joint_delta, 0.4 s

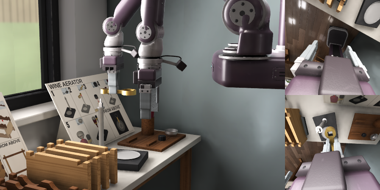R joints -10 37 29 75 0 39 10, 506 -113 254, -1 0 -100, 0 -100 0, 13. L joints -11 19 34 121 0 6 11, 319 140 240, 0 0 -100, 0 -100 0, 94. Torso joints 868. Base. Camera 70 1258 481, 23 -96 -17, -97 -24 0

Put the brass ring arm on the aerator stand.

R452525493477493504549487 L499500500500499500502500 B500500500
